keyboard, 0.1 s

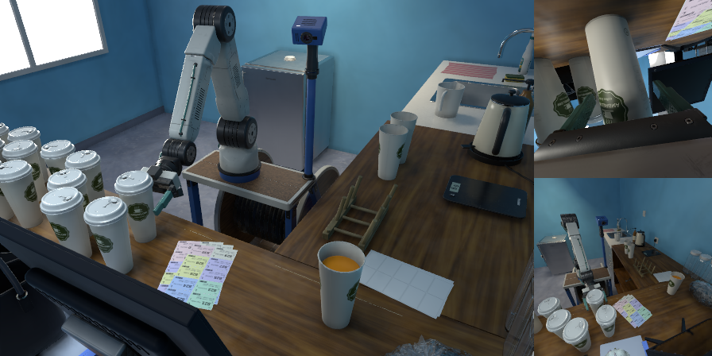R -352 588 876, -34 26 -90, 94 0 -35, 102. Camera 689, -1 50 86, 100 2 0

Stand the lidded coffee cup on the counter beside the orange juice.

> x37
